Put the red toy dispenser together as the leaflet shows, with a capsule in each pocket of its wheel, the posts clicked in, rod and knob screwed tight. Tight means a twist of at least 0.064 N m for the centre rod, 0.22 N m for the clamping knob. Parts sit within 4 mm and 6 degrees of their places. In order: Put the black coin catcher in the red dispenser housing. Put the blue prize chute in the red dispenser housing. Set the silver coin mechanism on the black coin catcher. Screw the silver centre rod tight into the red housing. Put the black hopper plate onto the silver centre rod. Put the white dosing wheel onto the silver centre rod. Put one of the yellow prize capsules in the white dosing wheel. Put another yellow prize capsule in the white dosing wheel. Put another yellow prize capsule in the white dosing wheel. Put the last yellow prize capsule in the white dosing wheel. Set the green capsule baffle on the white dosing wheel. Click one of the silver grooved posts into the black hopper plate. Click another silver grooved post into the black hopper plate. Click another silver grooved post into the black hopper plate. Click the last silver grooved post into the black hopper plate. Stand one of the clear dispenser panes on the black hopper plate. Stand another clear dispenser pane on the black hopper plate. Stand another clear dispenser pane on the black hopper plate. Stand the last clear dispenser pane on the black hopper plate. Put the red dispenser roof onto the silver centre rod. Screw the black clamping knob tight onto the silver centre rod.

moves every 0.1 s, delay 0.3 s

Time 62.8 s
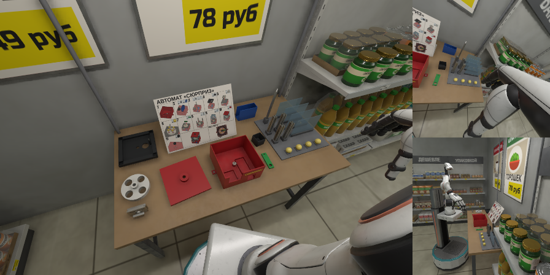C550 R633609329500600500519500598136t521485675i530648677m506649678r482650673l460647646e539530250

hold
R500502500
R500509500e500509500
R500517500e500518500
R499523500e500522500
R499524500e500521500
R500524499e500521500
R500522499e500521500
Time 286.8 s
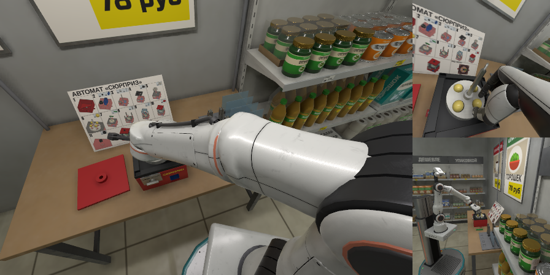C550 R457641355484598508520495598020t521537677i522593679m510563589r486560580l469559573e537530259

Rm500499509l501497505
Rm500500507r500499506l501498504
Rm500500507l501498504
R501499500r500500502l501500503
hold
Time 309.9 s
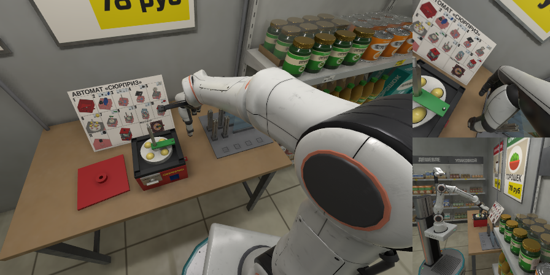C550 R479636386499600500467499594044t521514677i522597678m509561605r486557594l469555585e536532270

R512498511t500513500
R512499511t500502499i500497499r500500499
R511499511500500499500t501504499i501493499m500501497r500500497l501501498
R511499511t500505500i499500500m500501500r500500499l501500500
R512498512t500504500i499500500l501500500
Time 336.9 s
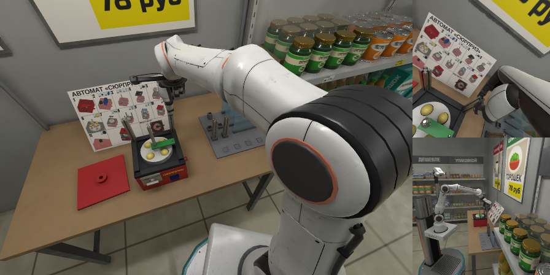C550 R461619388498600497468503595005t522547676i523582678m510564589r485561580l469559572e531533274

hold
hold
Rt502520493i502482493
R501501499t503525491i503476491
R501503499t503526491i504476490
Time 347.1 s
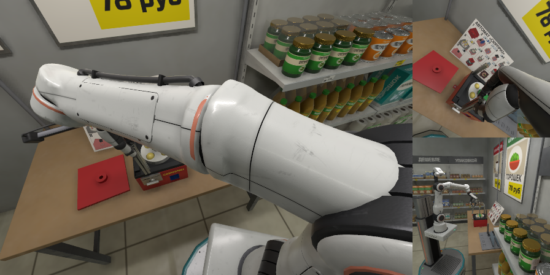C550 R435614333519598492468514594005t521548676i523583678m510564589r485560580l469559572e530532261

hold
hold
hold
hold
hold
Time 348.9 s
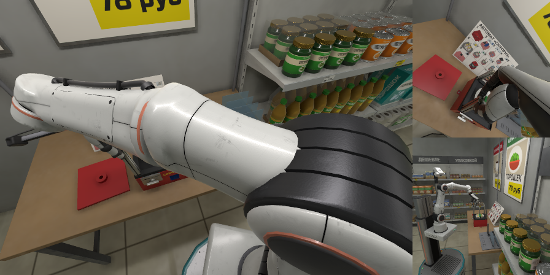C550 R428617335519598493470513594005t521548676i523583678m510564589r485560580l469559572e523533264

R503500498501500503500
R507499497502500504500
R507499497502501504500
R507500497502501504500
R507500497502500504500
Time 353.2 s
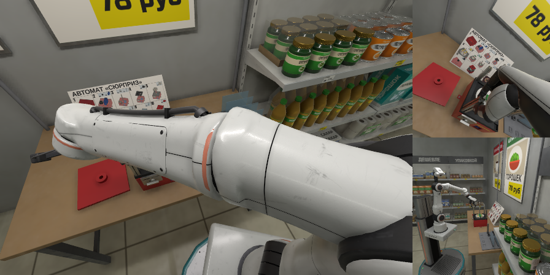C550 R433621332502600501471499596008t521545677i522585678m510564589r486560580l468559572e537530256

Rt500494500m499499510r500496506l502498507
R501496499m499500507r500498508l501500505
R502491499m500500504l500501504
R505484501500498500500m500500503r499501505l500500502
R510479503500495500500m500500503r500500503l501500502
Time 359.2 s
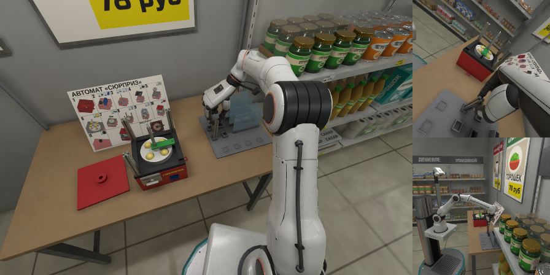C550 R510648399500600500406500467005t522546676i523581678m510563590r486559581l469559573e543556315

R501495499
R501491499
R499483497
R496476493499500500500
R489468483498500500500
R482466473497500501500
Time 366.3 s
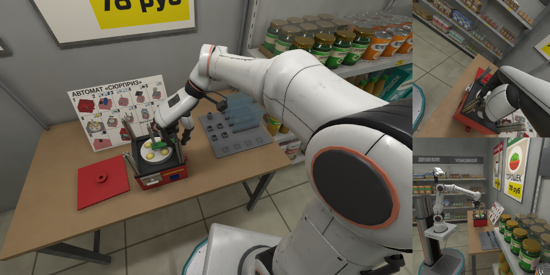C550 R474621346500600497405499469009t521543677i522584679m510563589r486561580l469559572e539532268

R501495499t499500500m500497507r499499504l501498505
R502489500t500502500m500498506r500500503
R504480503500502500500r500500503l500500502
R507474508500506500500t500503500i500499500m499502505r500500505l501499504
R514475521501514500500t500508500i500493500
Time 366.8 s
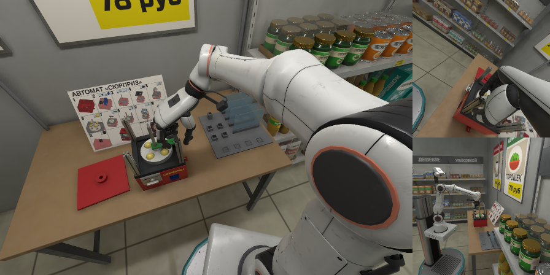C550 R474620346500600497405499469022t521535677i522597678m509560599r486558588l469557581e539531268

R522481534501523500500t500511500i500489500
R529492545500528500500t500504500i501489500
R533502551501531500500t500504500i500495500
R535509554502533500500t500501500
R535512552502532500500t501510497i501492497m500500498r500500498l501500498
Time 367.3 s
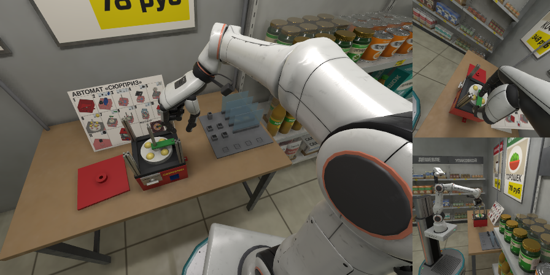C550 R481609358499600498400499495009t521545677i522589678m509561605r486557594l470556585e541531267

R534515552502532499500t500501500i500499500m500500501r500499500l501500500
R534516553503533499500t500508498i501492498m500500499r500500498l500500498
R534516553503533499500t501515495i502485495m500500496r500500496l500500496
R534516552503532498500t500499500i500501500m500500501r500500501l500500501
R533517553503532498500t499491503i498509503
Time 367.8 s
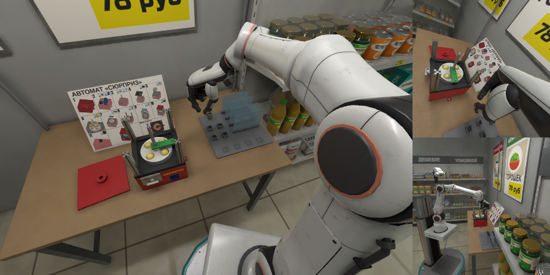C550 R499615387498600498415500553001t522550676i523583677m509562605r486557593l470555584e542533275

R532517552503531498500
R533518552503527498500
R532519552503521498500t500499500
R533520553503513498500
R533520552503506499500
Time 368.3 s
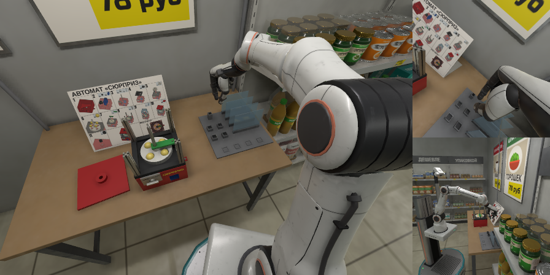C550 R517624416499600499460501591003t521549677i522583678m509562606r486557594l470555585e542538290

R532521551
R531522549
R525524539
R520525529
R511524516
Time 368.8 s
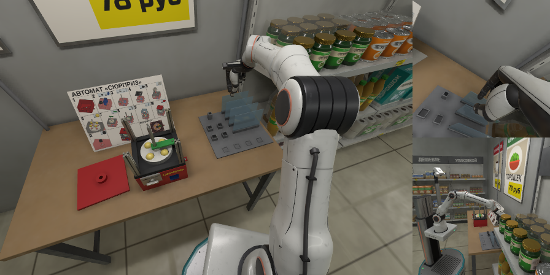C550 R534635445499600499475501597003t521548676i522583678m509562606r486557594l470555585e546555314

R504522505
R500517500
R500511499
R500505499
hold
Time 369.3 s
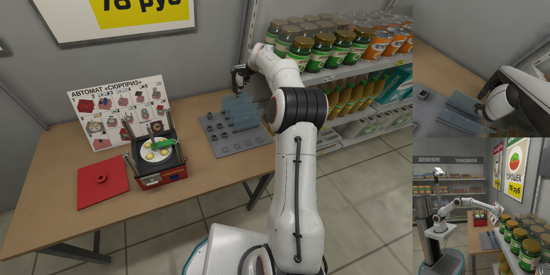C550 R541648456500600500475499597003t521548676i522583678m509562606r486557594l470555585e549565322

hold
Rt500502500i500499500
Rt500505500i500496500
hold
Rt500504500i500496500
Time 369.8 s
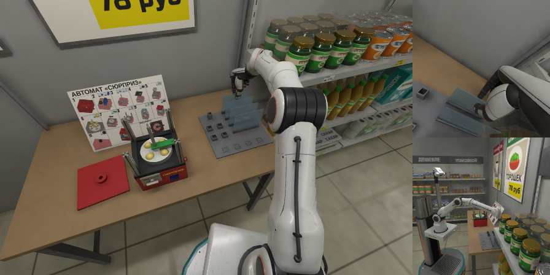C550 R541650456500600501475499597003t521549676i522583678m509562606r486557594l470555585e549565322

Rt500504500i501496500
Rt500504500i501496500
Rt500504500i501496500
Rt500502499i500498499
Rt501508497i501492497m500500497r500501497l500500498
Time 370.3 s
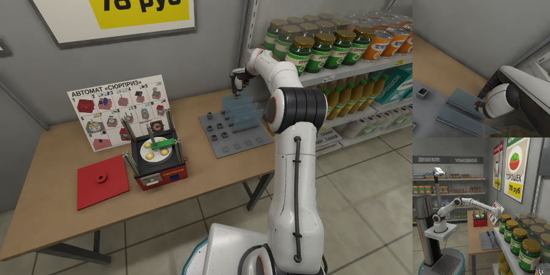C550 R541650456500600501475499597000t521555677i523578678m509562606r486557594l470555585e549565322

Rt501514494i502486494m500499495r500500496l501500496
Rt502516494i503484494r500500496l501501496
Rm500500495r500500496l501501496
Rm500500495r500500496l501501496
Rm500500496r500501496
Rm500500496r500501496l500501497
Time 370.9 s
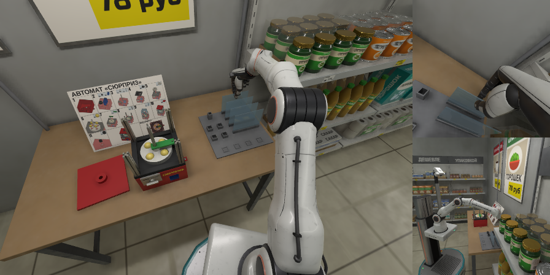C550 R541651456500600501475499597000t522557676i524576678m509561601r486557589l470556581e549565322

Rm500500496r500501496l500501497
R501495499m500500496r499501496l500501497
R501491499m500501496l500501497
R500481499r499502498
R499471497m500502498l500501499
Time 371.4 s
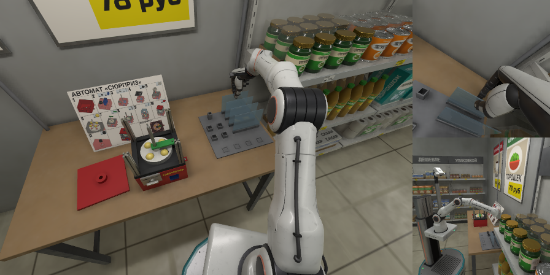C550 R541650456500600501476499597000t522557676i524575678m509561593r486558583l470558575e549564322

R495458492
R491449486m500501499r500502499
R485446479501500499500
R480446472
R475450466
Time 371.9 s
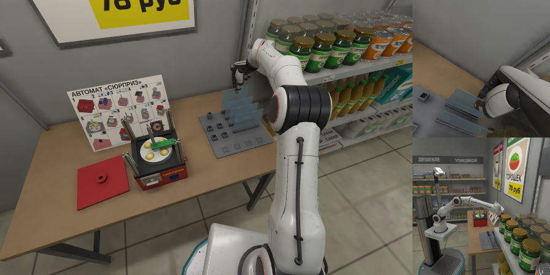C550 R540636454500600502476498597000t522557676i524575678m509564590r485560580l469559573e547558317

R473454462
R471459459
R470461457500500499500
R468465455
R466468453
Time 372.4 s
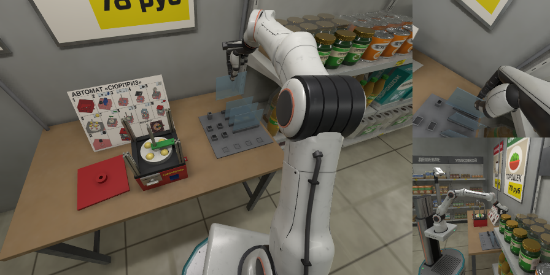C550 R527609437501600504476496597000t522557676i524575678m509564589r486561580l469559573e543542297

R465472452499499500500
R464474451
R464476450
R464479450499500499500
R463483448
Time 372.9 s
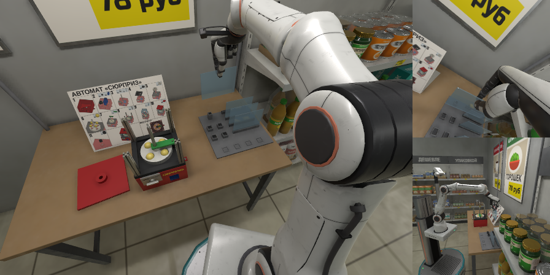C550 R509591413501600506476495597000t522557676i524575678m509564589r486561580l469559573e540533274

R462486448500499500500
R462488448
R463491448
R462495447
R461497447499500499500
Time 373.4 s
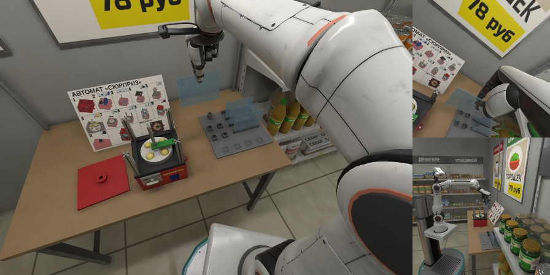C550 R489582386502600508476493597000t522557676i524575678m509564589r486561580l469559573e544530254

R461500447
R462504448499499500500
R464508450
R466511453
R474511464499500500500
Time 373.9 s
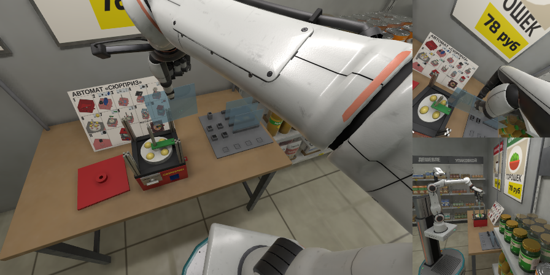C550 R468580357503600509476492597000t522557676i524575678m509564589r486561580l469559573e551530246

R484509478
R493505489
hold
hold
R501499500
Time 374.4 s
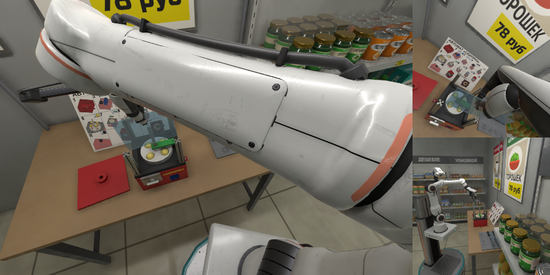C550 R454585339503599510476491597000t522557676i524575678m509564589r486561580l469559573e553530248

hold
hold
hold
R501500501
hold
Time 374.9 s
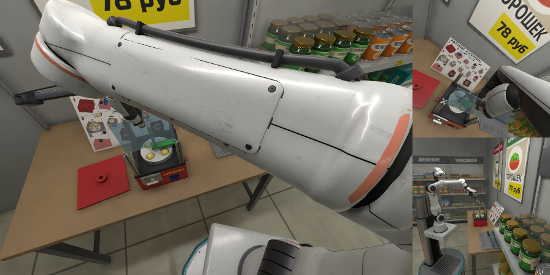C550 R453585338503600508475493597000t522557676i524575678m509564589r486561580l469559573e553530248

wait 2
R501500499
R501502499502502500500
R501504500503503499500t503515495
R500505500
R500505499
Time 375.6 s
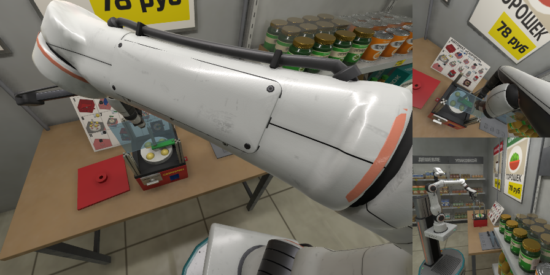C550 R453586339503599510477491597000t522557676i524575678m509564589r486561580l469559573e553530248

R500504499
R499503499
R499504499500500501500
R501505500
R503504501500500501500
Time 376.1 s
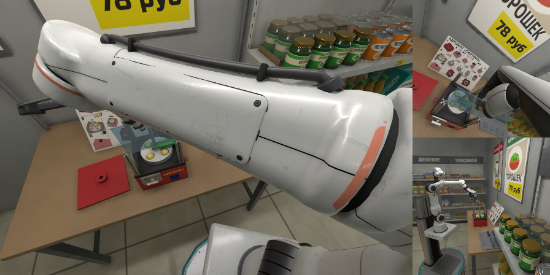C550 R453589338504599511478490597000t522557676i524575678m509564589r486561580l469559573e552530248

R503504501
R502502500500500501500
hold
hold
R503505500499501501500
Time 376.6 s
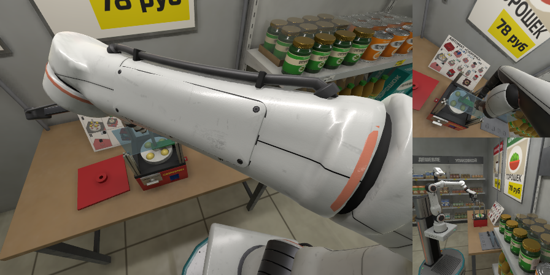C550 R453591339503599511478490597000t522557676i524575678m509564589r486561580l469559573e553530248

R504513500499501502500
R505526500499500503500
R505536501500500503500
R504544501
R501545500
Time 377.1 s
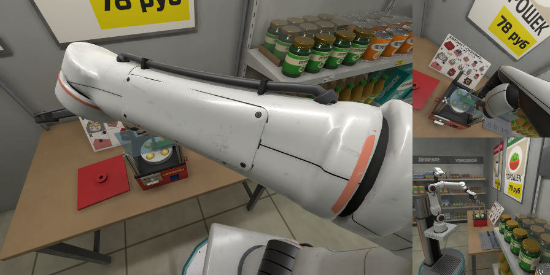C550 R454597339500600509479491597000t522557676i524575678m509564589r486561580l469559573e554531247

R501538499
R501526499
R501514500
R501506500
hold
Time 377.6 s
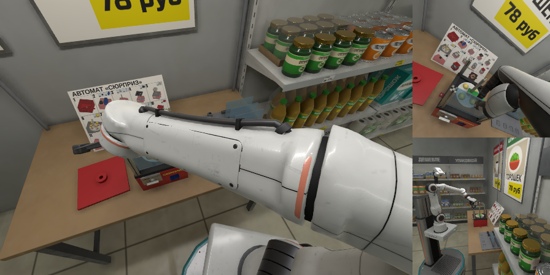C550 R454619339499600509479491597000t522557676i524575678m509564589r486561580l469559573e551530248

hold
R501500500t502512497i501489496
Rt501504499i500496499
Rt500499500i500501500
hold
Rt500498500i500502500
Rt500498500i500502500
Rt501496500i500504500
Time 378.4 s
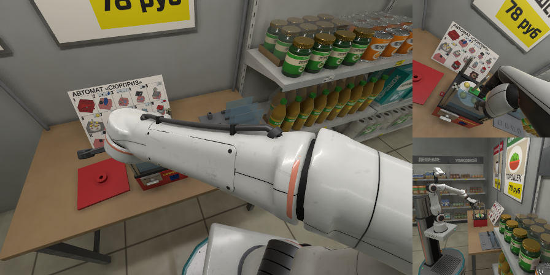C550 R454620339499600510479490597000t522555676i524577678m509564589r486561580l469559573e551530249

Rm500500501r500500501l500500501
Rt500498500i499504500m500501505r500500504l500500504
R501497500t499499500m500500507r500497508l501497507
R501493500t499499500i499502500m500498511r500498505l501498504
R503487502i499501500r500497507l501497505
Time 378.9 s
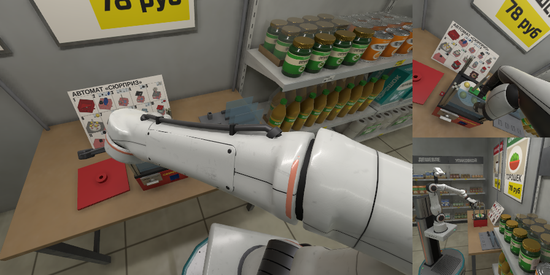C550 R454620339499600510479490597001t523551676i524581678m509564591r486561581l468559574e551530249

R508479507m500500503r500497505l501498504
R516476516499499500500t499498500i499501500m500500503r500498505l501498504
R526480528r500500503l501500503
R534489537t500499500m500500503
R538498543499500500500i500501500m500500502l500501501
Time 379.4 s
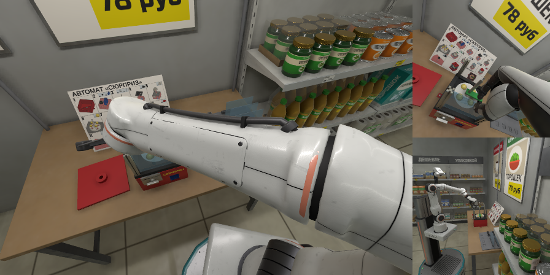C550 R457612343499600509479491597002t522550676i523584678m509562602r486556592l470555583e553530247

R541505545
R542509546500500500500
R541510545
R541512546501500499500
R541513545500500499500
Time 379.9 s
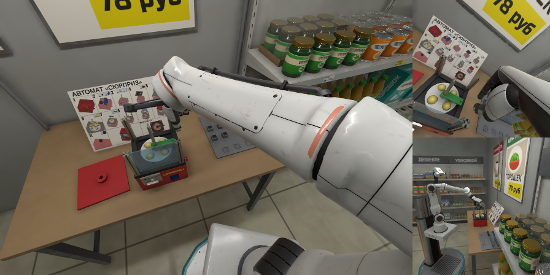C550 R477612365499600506478494597004t521548676i522585678m509562605r486557594l470556584e549530247

R541514544
R541514544
R541515544501500500500
R540516544
R541517545500500499500
